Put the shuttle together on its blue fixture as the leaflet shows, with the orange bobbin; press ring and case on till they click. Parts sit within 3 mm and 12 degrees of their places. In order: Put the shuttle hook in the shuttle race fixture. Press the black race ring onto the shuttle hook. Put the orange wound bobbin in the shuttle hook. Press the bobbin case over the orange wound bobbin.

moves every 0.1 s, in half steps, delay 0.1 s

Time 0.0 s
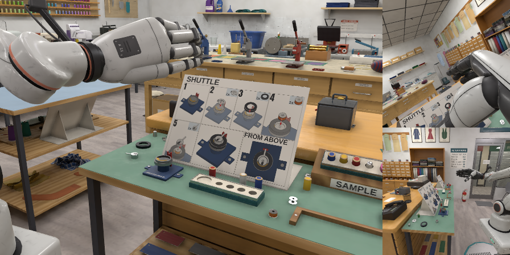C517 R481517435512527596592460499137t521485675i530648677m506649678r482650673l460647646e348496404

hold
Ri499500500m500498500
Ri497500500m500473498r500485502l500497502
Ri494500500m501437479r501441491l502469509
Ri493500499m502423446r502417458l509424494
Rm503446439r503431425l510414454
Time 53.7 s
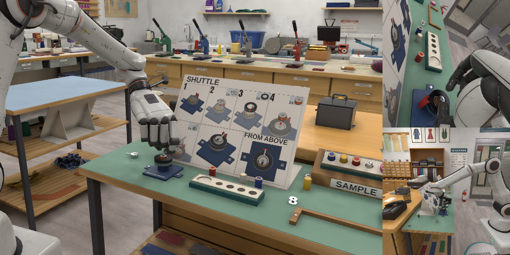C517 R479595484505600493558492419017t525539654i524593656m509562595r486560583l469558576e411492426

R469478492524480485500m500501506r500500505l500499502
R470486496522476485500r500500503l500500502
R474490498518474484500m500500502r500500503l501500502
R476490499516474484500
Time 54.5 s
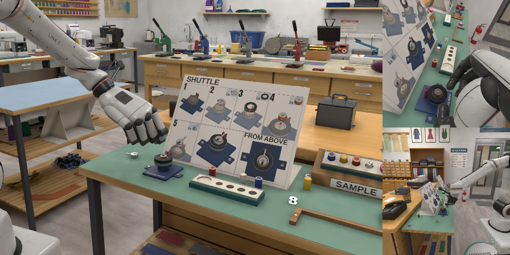C517 R469588485524593528583495444019t524539655i524595656m509562605r486557594l470556583e396482395

R476496511502468486500
R478496515498466488500
R477496517493466489500
R477496519491466489500
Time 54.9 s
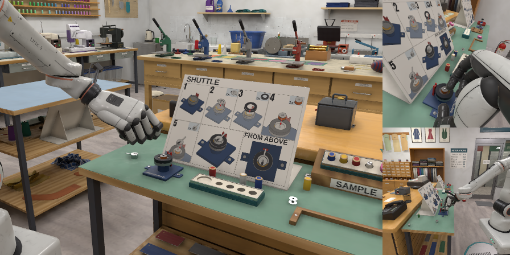C517 R464587488526590536593487465019t524539655i524595656m509562605r486557594l469556584e393482386

R479500519493466489500
R481500522495466489500
R483502522495466489500
R485504522493466489500
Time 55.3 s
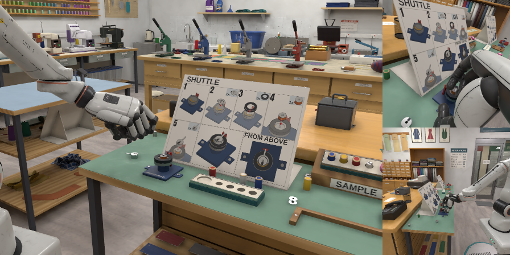C517 R459587493524590537597477491019t524539655i524595656m509562605r486557594l469556584e392482382

R487506522491466489500
R487508522489466490500
R491508523484470496500
R495508524480472499500
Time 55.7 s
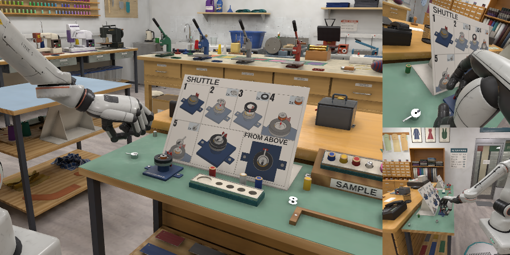C517 R455589498522591536593470519019t524539655i524595656m509562605r486557594l469556584e392482381

R497510522478472501500
R497512520478472501500
R499516520477472503500
R500518518477474505500
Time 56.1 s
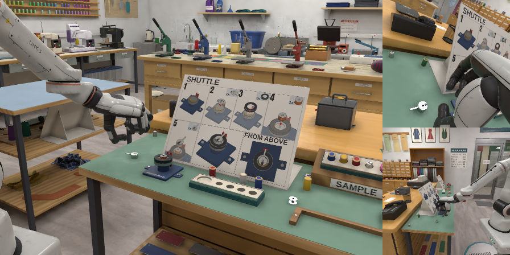C517 R454592503515596524587476544019t524539655i524595656m509562605r486557594l469556584e393482385

R500522514475478509500
R502524514477482509500
R501530510483486508500
R501530504489492505500
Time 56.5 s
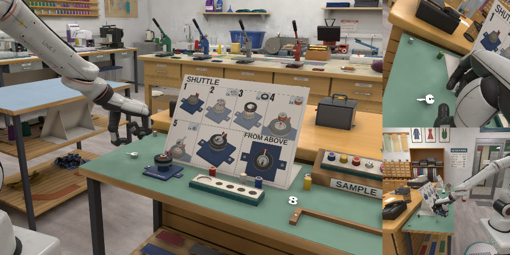C517 R453597506506599508579490561019t524539655i524595656m509562605r486557594l469556584e396482393

R502518500495496503500
hold
R500498498500500500500
hold
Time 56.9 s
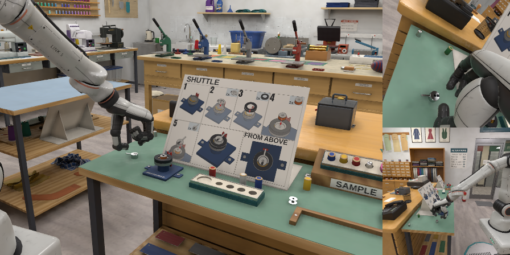C517 R453601506503600503576496565019t524539655i524595656m509562605r486557594l469556584e397482398

hold
R500514512
R501530524
R501536520
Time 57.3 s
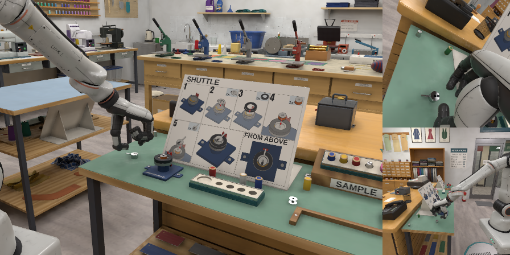C517 R453602507503600503576496564019t524539655i524595656m509562605r486557594l469556584e398483399

R503532510
R502526502
R500522498
R500518498
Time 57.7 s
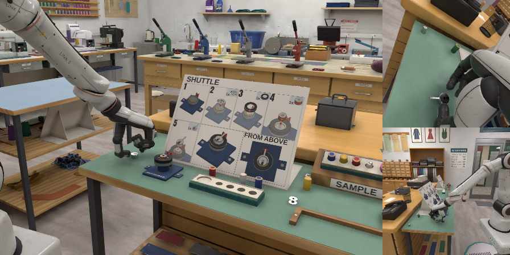C517 R453610511503600502576497565019t524539655i524595656m509562605r486557594l469556584e401484406

R500514498
R500506498
hold
Rt501499501
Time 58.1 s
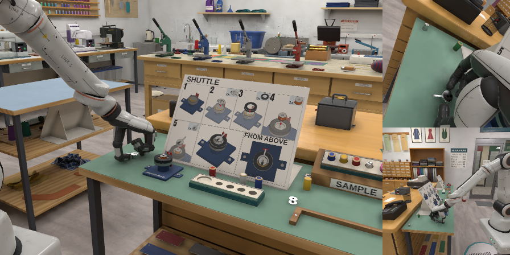C517 R453613510503600503576496565019t523539654i524595656m509562605r486557594l469556584e401484408

hold
Rt501502501i500497500
R500496498t501504501i500495500
R498488498
R500488500i501495500
Rt500502500i501495500
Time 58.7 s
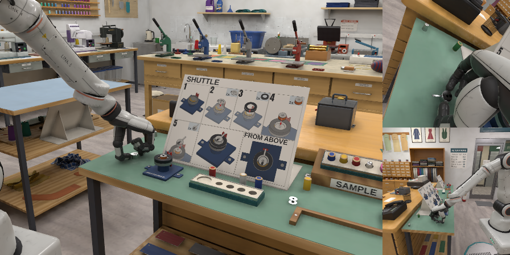C517 R453612510503600502576496565013t524542655i524591657m509562605r486557594l469556584e401484407

Ri501495500
Rt500503500i500495500
Rt500503500i500495500
Rt500501499i500498499
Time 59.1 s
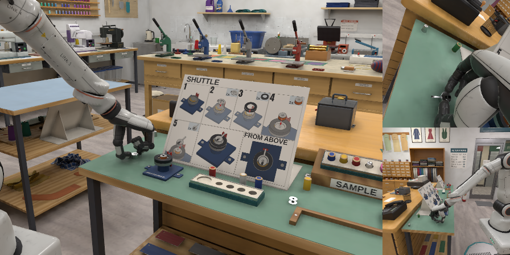C517 R453611511503600503576496564008t524544655i525586657m509562605r486557594l469556584e401484407

Rt500506497i501494496m500500497r500500497l501500498
Rt501511495i502489494m500499495r500500496l501501496
R500492498t501512494i502488494r500500496
R500482498t502513495i502488495m500500495r500500496l501501496
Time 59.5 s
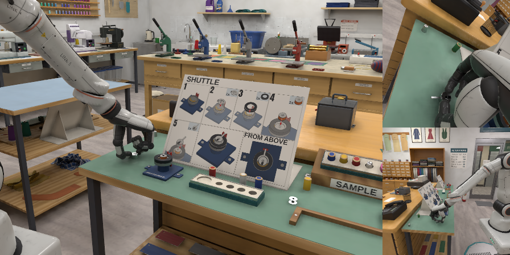C517 R453611510503600502576496565006t524545654i525584656m509561601r486557591l470556581e401484407

R500468498m500500495r500500496l501501497
R500460498t501514495r500500496l501501497
R498472498t501514494i502488494m500500496r500501496l500501497
Rm500500496r499501496l500501497
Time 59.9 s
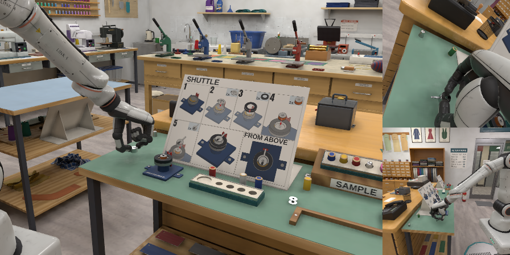C517 R453604510503600503576496564006t524545655i525584656m509561596r486557586l470557577e399483403

hold
Rm500501497r499501496l500501497
hold
hold
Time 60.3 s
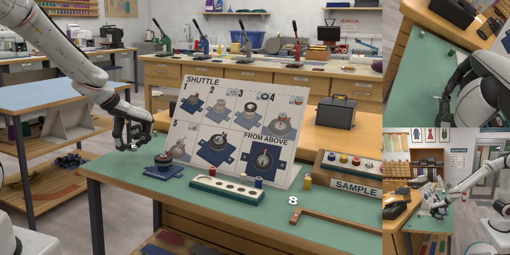C517 R453604510503600503576496565006t524546655i525584656m509562591r486559581l469559574e399483403

R503480496504504499500m500502498r500502499l500500499
R503464490511510495500
R502462484517516494500
R502470482523522493500
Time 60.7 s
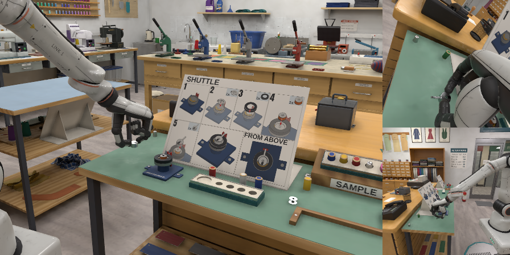C517 R454599509506600508580491560007t524546655i525584656m509564589r486560580l469559572e398483399

R504476482525526493500
R505478480525528495500
R507482481523528497500
R507484481520530499500
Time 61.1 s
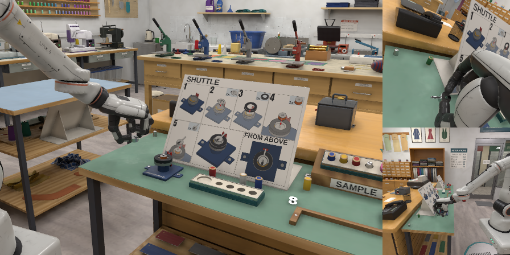C517 R455594506513596524589478540007t524546655i525584656m509564589r486560580l469559572e395482391

R509486481522530501500
R509488479522530501500
R511488477520530501500
R511488477518530504500
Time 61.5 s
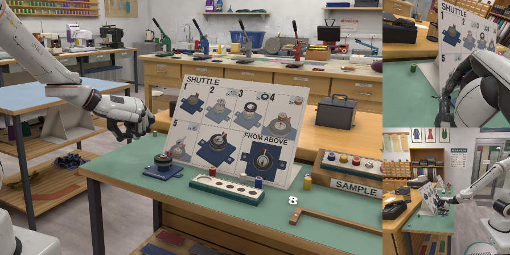C517 R457590503520591536595473515007t524546655i525584656m509564589r486560580l469559572e394482388

R513488478513532508500
R517490478509534511500
R517492480506532513500
R519492478506534513500
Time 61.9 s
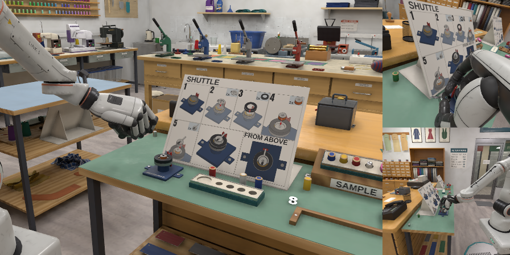C517 R461588498524588540597479488007t524546655i525584656m509564589r486560580l469559572e394482388

R519492478506534513500
R521494479506534513500
R521496479504534513500
R521498479506534513500
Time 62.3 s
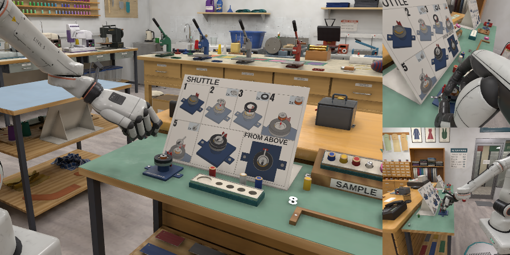C517 R465586493526588539592490462007t524546655i525584656m509564589r486560580l469559572e394482390

R521500481506534513500
R525500479504534513500
R524500485498532514500
R522500489492530517500
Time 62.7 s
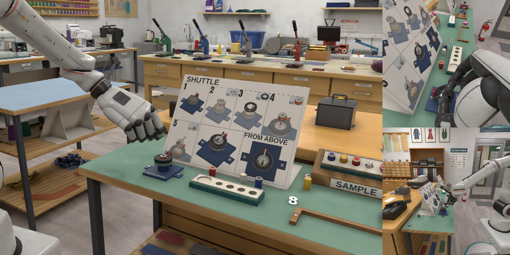C517 R470586489527589536580500440007t524546655i525584656m509564589r486560580l469559572e395482394

R519502491485526520500
R521504493481524520500
R523506495477522519500
R525508495475520521500
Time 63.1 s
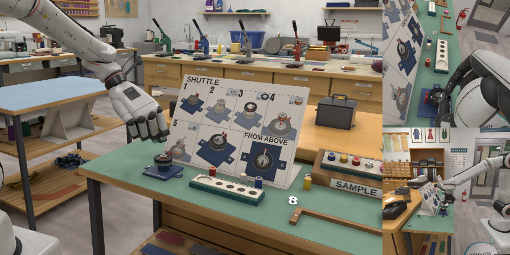C517 R474587486519596521566503425007t524546655i525584656m509564589r486560580l469559572e400483405

R523510495473518521500
R523514495473514519500
R519524496480508513500
R512528498489504509500
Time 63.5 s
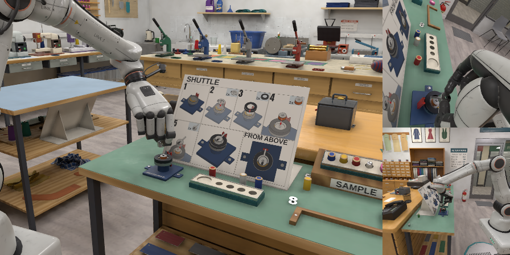C517 R478590484506600500556497417007t524546655i525584656m509564589r486560580l469559572e409489420

R506516497494502503500
hold
R498498498
hold
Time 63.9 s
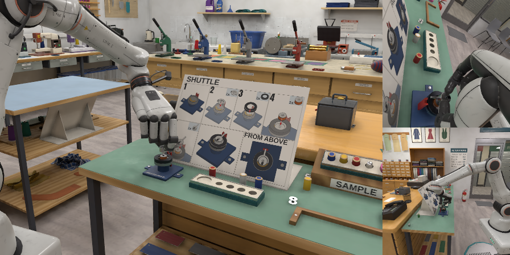C517 R479593484503600496555495416007t524546655i525584656m509564589r486560580l469559572e412492425

hold
hold
R503502496508500503500
R503508494513500508500
R503508492515500512500
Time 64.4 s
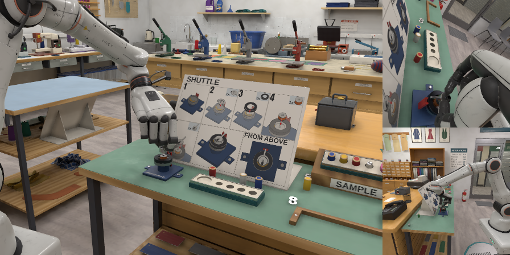C517 R479594484502600498555497416007t524546655i525584656m509564589r486560580l469559572e412491424

R503508492515500510500
R503508494509500505500
R498508498504500503500
R495504503
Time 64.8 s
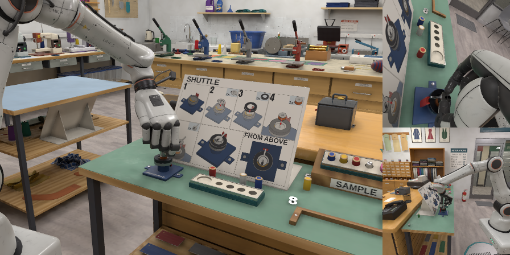C517 R479597483495600507554509417007t524546655i525584656m509564589r486560580l469559572e412490420

R495502505
R495500505497500495500
R495502503491500493500
R497504504485500490500
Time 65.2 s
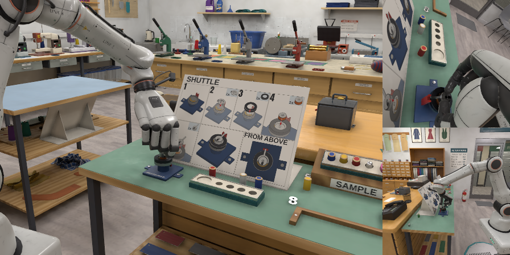C517 R479597484496600507554508416007t524546655i525584656m509564589r486560580l469559572e412490421

R498506502483500490500
R498504500489500492500
hold
R500500498
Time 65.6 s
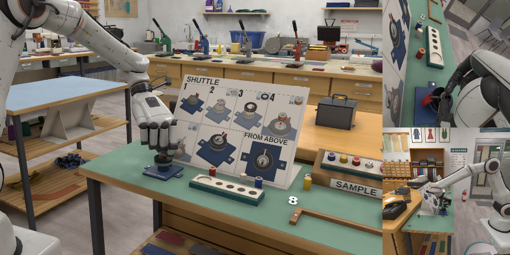C517 R479598484503600496554495416007t524546655i525584656m509564589r486560580l469559572e413492427

hold
hold
hold
R500502498t502520490i503482491
R501506496t502522489i504480489
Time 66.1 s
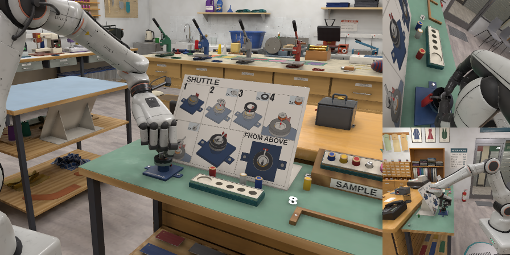C517 R479599484503600496554495416007t524546655i525584656m509564589r486560580l469559572e413493427

R499510496t503524488i505478488r500501499
R498512498
R498516498
R498522500
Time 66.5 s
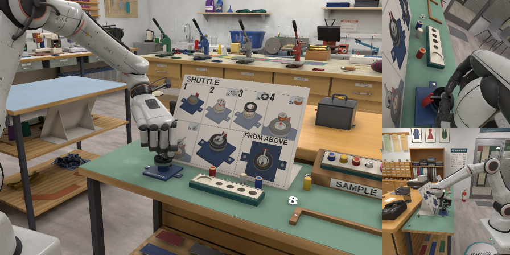C517 R479600484503600496554495416007t524546655i525584657m509564589r486561579l469559572e413493427

R500526500
R500530498
R500532498
hold
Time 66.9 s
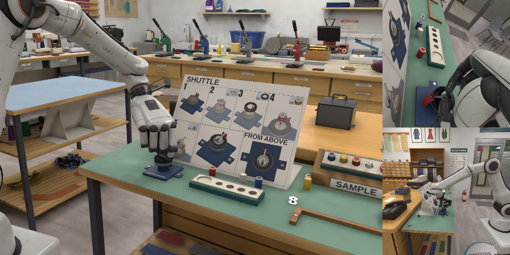C517 R479600484504600497554496416007t524546654i525585656m509564589r486561579l469559572e413493427

hold
R500518500t502521492i504479491
R500504498t502519493i504481492
R500496498t502518493i503482492
R500488500t501517493i502483492
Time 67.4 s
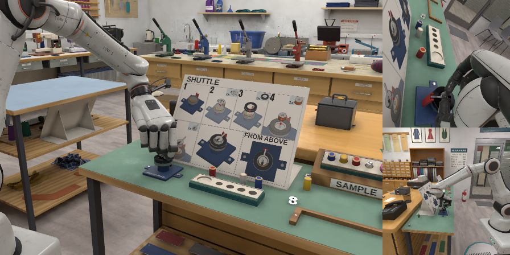C517 R479600484503600497554496416007t525546654i526584656m509564589r486561579l469559572e413493427

R500488500t502516493i502484492
R500490500500500500500
hold
Rt502515493i503485492
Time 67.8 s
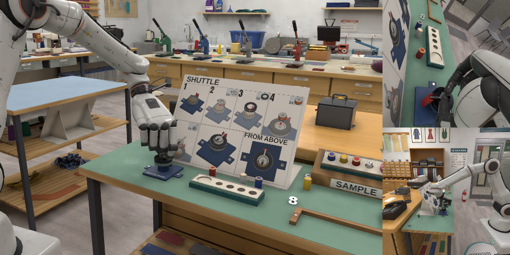C517 R479599484503600496554495416007t524546656i526584658m509564589r486561579l469559572e413493427

R500494498t501511495i501489494
R500496498t500504498i500496498
Rt500499500i500501500
hold
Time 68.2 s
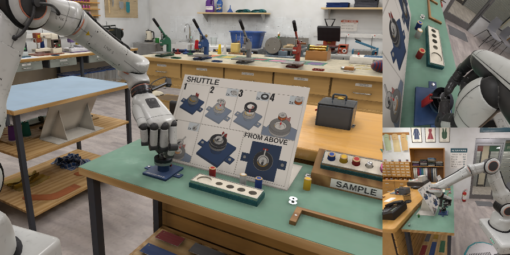C517 R479599484503600496554495416007t524546656i525584658m509564589r486561579l469559572e413493427

Rt500497500i500503500
R498494498t500496500i499505500m500499502r500499502l500499502
R498488498t500492499i499510499m500499508
R500476498t499490501i498511499m500497511r500497508l501497507
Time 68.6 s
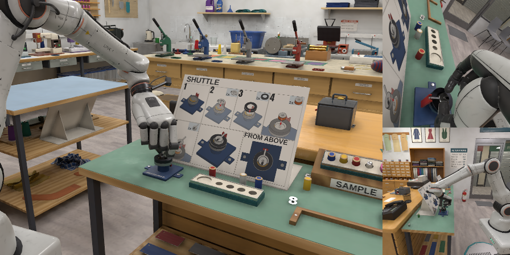C517 R479598484503600496554495416012t524543655i525588658m509563590r486560580l468558573e413492427

R499466496t500494500m500498510r500498506l501499505
R490454486507500495500m499500508r500496506l502497505
R481450477514500490500t500500499r500498505l501498504
R470446466520500485500l501498504
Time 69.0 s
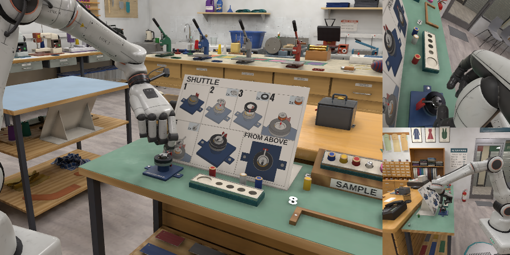C517 R478590483505600500554497416023t524535655i524598657m509561603r486556588l470555580e411490423

R465446461523500483500m500500501r500500503
R467448461524500483500i500499500r500501502l500501502
R472452466522500485500m500500501r500501502
R476460470522500485500r500501502l500501501
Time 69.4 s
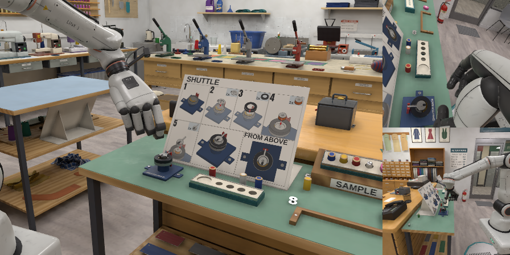C517 R472579476518597517555505416024t524535655i524598657m509562605r486556592l470555583e400483402

R477464475522500485500
R483474477515500490500
R488484484509500495500
R495494493502500498500
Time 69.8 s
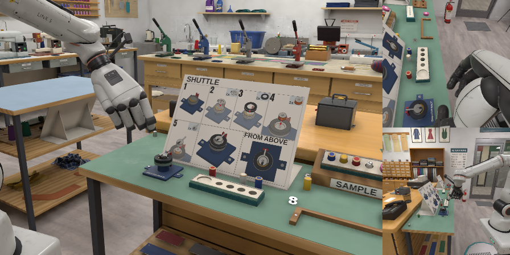C517 R468571472528591531556511418023t524535655i524597657m509562605r486557594l470555584e392482385

R498498498
hold
R500500500500500500500
hold
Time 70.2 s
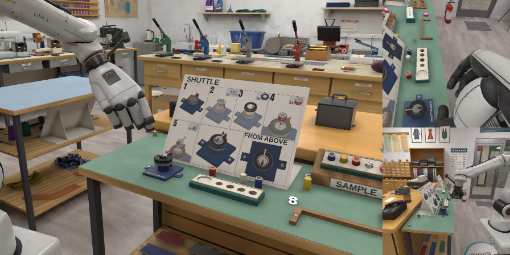C517 R467571471528591532556511418023t524535655i524597657m509562605r486557594l470555584e391482383

hold
hold
hold
hold
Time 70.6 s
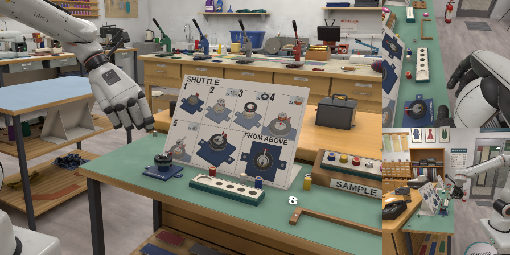C517 R467571471528591532556511418023t524535655i524597657m509562605r486557594l470555584e391482383

hold
hold
hold
hold
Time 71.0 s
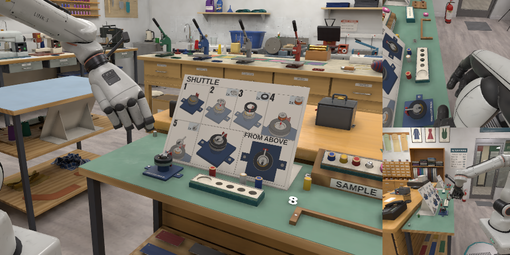C517 R467571471528591532556511418023t524535655i524597657m509562605r486557594l470555584e391482383

done
